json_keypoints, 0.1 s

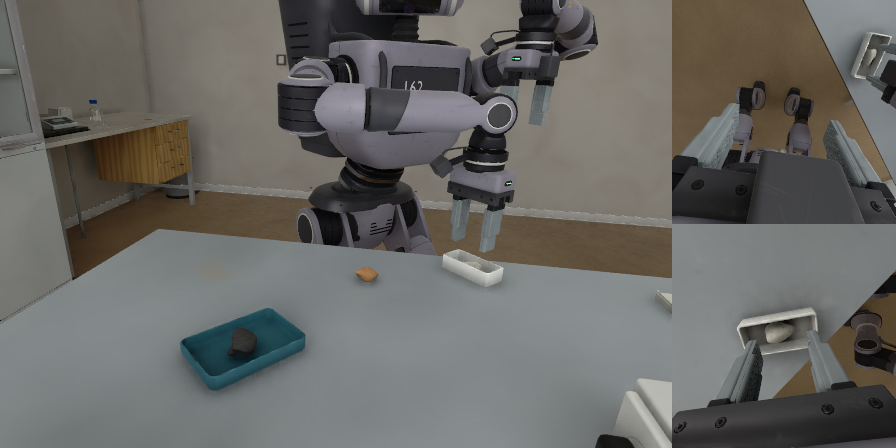R 467 -190 67, 0 0 -100, -100 -3 0, 49. L 404 -3 252, 0 0 -100, 0 -100 0, 94. Camera 888 -777 332, -77 54 -34, 57 82 3
{"right": {"points": [467.8, -190.2, 186.7, 501.9, -189.2, 66.5, 432.8, -191.1, 66.8]}, "left": {"points": [403.8, -3.2, 371.6, 403.8, -60.2, 251.6, 403.7, 53.8, 251.6]}}

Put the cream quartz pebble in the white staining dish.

{"right": {"points": [446.0, -193.1, 225.1, 499.8, -191.7, 104.8, 390.8, -194.6, 105.4]}, "left": {"points": [403.6, -3.2, 371.7, 403.7, -60.3, 251.8, 403.5, 53.7, 251.7]}}
